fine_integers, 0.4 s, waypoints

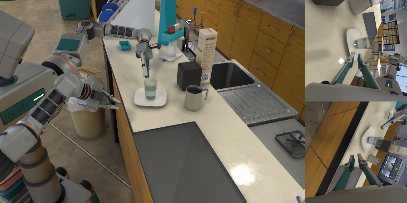R 416 219 123, 22 70 -68, -12 71 69, 14. L 363 578 79, 48 -71 -51, -12 -63 77, 14. Camera 987 -488 785, -39 71 -59, 87 48 1
41596,21889,12293,-349,26704,11039,1360,36295,57776,7904,21657,1350,6296,1440

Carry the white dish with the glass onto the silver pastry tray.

41569,30367,7454,986,26156,14691,1361,33154,55614,6919,19849,7052,6863,1437
